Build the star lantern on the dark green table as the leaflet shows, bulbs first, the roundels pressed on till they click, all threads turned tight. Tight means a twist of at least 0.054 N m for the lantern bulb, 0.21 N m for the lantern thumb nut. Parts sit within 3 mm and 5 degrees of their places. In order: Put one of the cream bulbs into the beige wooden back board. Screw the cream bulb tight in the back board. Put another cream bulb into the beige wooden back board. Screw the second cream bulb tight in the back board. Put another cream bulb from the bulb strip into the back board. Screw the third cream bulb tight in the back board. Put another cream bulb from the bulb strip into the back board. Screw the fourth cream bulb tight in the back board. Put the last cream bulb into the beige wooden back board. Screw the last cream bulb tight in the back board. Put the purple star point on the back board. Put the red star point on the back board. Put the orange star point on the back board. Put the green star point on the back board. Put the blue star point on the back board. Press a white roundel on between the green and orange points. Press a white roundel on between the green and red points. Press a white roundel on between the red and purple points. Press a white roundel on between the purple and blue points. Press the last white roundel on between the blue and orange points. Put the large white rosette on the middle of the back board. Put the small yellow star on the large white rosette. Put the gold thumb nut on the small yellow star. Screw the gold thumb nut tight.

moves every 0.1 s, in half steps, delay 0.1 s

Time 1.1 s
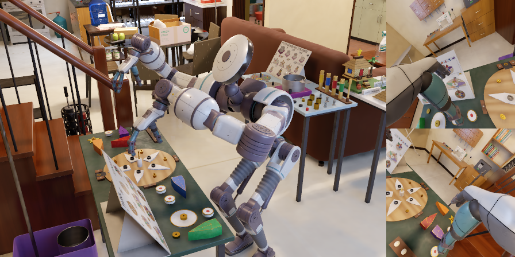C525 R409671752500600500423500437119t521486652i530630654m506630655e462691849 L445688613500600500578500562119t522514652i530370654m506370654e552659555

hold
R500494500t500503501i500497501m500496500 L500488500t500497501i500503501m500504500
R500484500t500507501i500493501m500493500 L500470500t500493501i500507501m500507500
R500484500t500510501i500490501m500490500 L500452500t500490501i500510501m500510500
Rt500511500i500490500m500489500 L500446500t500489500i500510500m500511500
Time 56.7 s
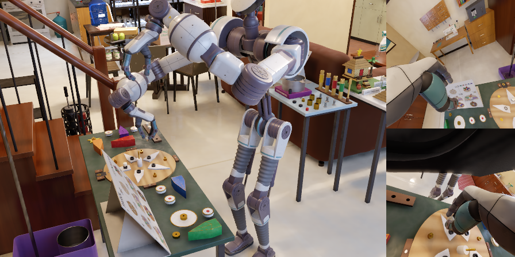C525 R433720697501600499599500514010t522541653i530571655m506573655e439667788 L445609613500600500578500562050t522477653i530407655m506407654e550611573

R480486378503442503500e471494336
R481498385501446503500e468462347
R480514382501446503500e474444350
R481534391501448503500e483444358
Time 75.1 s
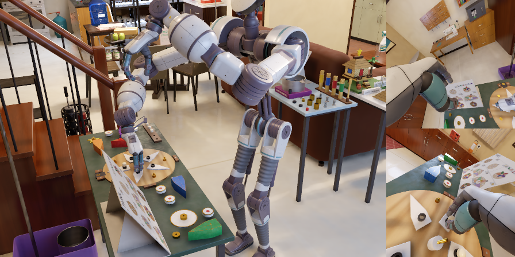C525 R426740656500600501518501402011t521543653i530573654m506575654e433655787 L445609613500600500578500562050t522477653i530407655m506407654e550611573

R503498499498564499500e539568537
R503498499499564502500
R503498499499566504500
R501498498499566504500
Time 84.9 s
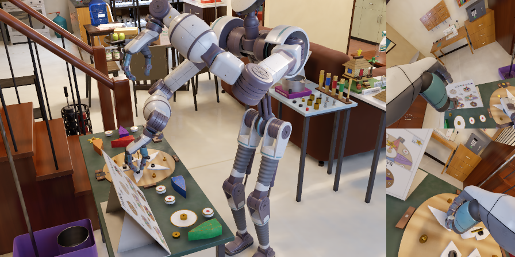C525 R426740654501600498400501496011t522544653i530575654m505574654e452692770 L445609613500600500578500562050t522477653i530407655m506407654e550611573

R500498500504518501500
hold
Rt502507498i500496498m500497499
Rt501506499i500497499m500498500
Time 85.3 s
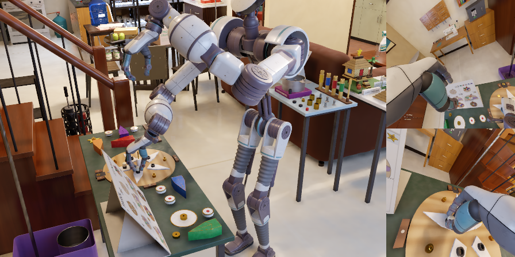C525 R426741654500600499401500510011t522544653i530575654m505574654e453693767 L445609613500600500578500562050t522477653i530407655m506407654e550611573

Rt500502500i500499500m500499500
Rt499500500i500500501m500501500
R500500500500498500500t500500499
R500500500500494500500t500499499i500501499m500501499
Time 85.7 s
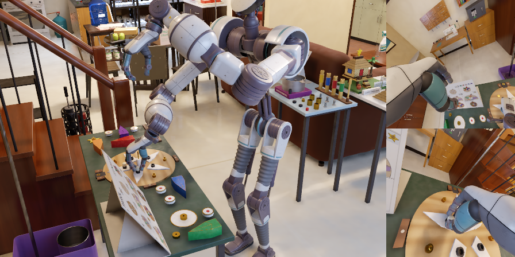C525 R426740654500600500400500509013t522542653i530576655m505575655e453693767 L445609613500600500578500562050t522477653i530407655m506407654e550611573

R502500501502482501500i500501499m500501499
R502500501500468500500t500497500i500504499m500504500
R501500503500444500500t500496500i499505500m500505500e476462559
R500500504500422500500t500497500i500503500
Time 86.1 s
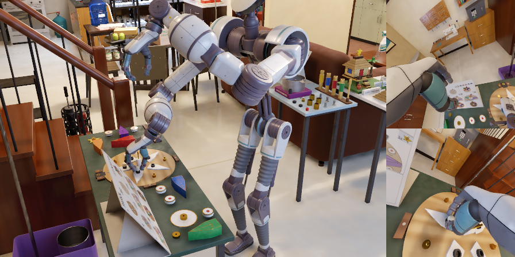C525 R426741654500600501401500485019t522539653i530579654m505579654e450688773 L445609613500600500578500562050t522477653i530407655m506407654e550611573

R500498504498404499500t500497500i500501500m500501500
R502502505498394499500i500499500e465422589
R500498506496400499500
R500498506497412497500
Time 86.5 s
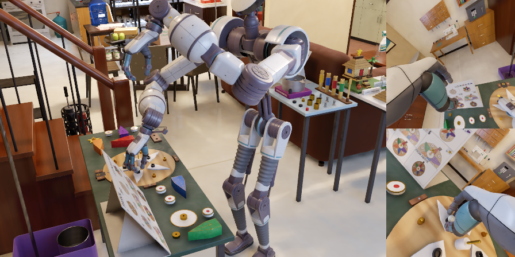C525 R427740655498600502436500423023t522537653i530580654m505580654e443673789 L445609613500600500578500562050t522477653i530407655m506407654e550611573

R500500504497420497500
R497500503499428497500
R495498502499434497500m501500500
R497498501499436497500e466440482
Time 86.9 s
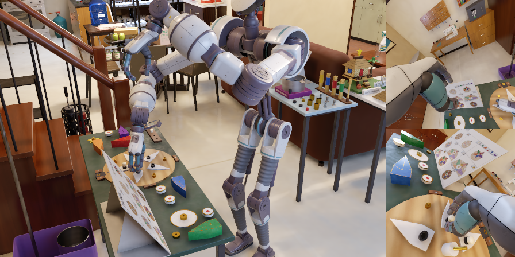C525 R427740656498600501486501401023t522537653i530580654m505580654e437662792 L445609613500600500578500562050t522477653i530407655m506407654e550611573

R497500501499436497500e462430472
R495498502499438497500e469448464
R495498502501438496500
R497502501501436496500
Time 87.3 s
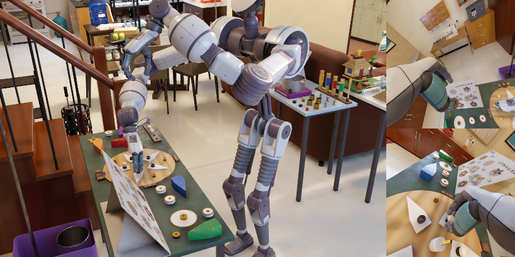C525 R426740657499600500532501405023t522537653i530580654m506580654e431652785 L445609613500600500578500562050t522477653i530407655m506407654e549611573

R496498499501428498500
R498498499501420498500e493512431
R499500497503412499500
R497502497503400499500
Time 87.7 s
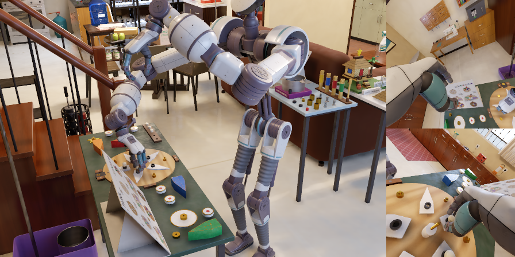C525 R425740657499600499579500438023t522537653i530579654m506580654e430655772 L445609613500600500578500562050t522477653i530407655m506407654e549611573

R497500497504390500500e496498376
R495498496504386501500
R496498494504386501500e504482375
R500500496506388502500
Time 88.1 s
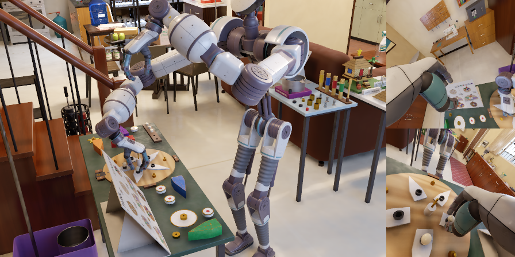C525 R425740656500600498599500516023t522537653i530579654m506580654e430654748 L445609613500600500578500562050t522477653i530407655m506407654e550611573

R500496496506394502500
R500498496506410502500e505478427
R500500496506432502500
R499498497503458503500
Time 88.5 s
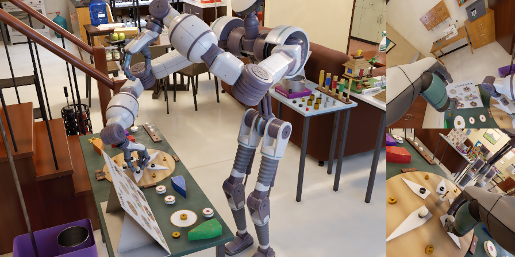C525 R425740655501600499568500573023t522537653i530579654m506580654e431650733 L445609613500600500578500562050t522477653i530407655m506407654e549611573

R500500500502480501500
R500498500502492501500
R502500501
hold
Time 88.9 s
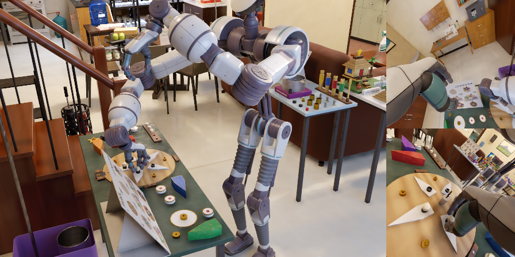C525 R425740655500600500561500579023t522537653i530579654m506580654e431650731 L445609613500600500578500562050t522477653i530407655m506407654e549611573

hold
R500500500500502500500t500501500i500498500m500498500
Rt500503500i500496500m500496500
R500502500500504500500m500496500
R500502500500506500500t500503500i500496500m500496500
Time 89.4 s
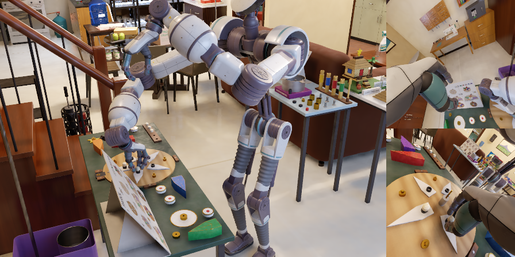C525 R425740655500600500562500578019t522538653i529577654m506577654e431650732 L445609613500600500578500562050t522477653i530407655m506407654e549611573

R500500500500516500500t499503500i500496500m500496500
R500500500500530500500i500496500m500496500
R499500502500552500500t500503500i500501500m499500500e498508527
R499502504498572499500t500502499i500498499m500499499
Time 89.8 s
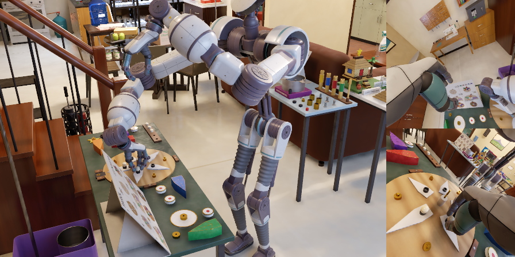C525 R425740655500600500574500567013t521540653i530574655m506574655e431652735 L445609613500600500578500562050t522477653i530407655m506407654e549611573

R500502504498590499500t501508498i500494498m500497499e494516571
R502502505498604499500t502514496i500489497m501494498
R503500503498610499500t502515495i500489496e493516609
R503502503496610499500t502515495i499489496m500494497
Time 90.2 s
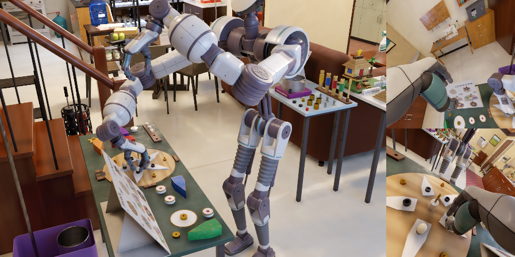C525 R425740656499600501600501504011t521542653i530573654m506574654e430655752 L445609613500600500578500562050t522477653i530407655m506407654e550611573

R503502503494610498500t502515495m500493497e500506625
R503500503494608498500i499490497
R503500503496596499500e505488601
R501500503496582499500e503474579
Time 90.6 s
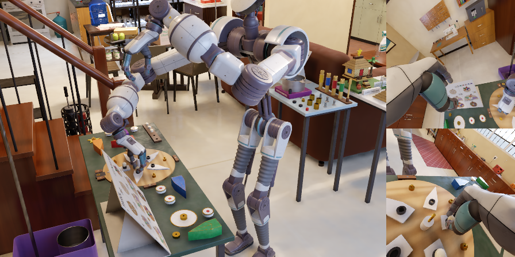C525 R426740656500600502572502431010t521543652i530573654m506574654e430654775 L445609613500600500578500562050t522477653i530407655m506407654e550611573

R502500501496574500500
R501500503496566500500
R503500503496562500500
R504500501497560501500e510510539
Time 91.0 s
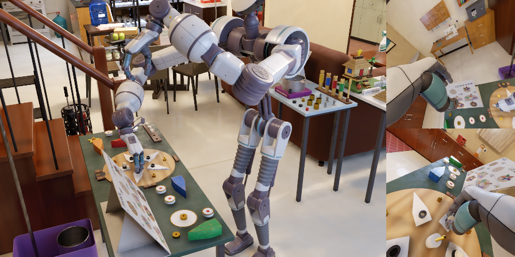C525 R426740656500600501528501404010t522543652i530573654m506574654e431650785 L445609613500600500578500562050t522477653i530407655m506407654e550611573

R504500501497560501500e524542537
R504500500498560499500e536568534
R502500501499564502500e538570524
R500500500499566502500
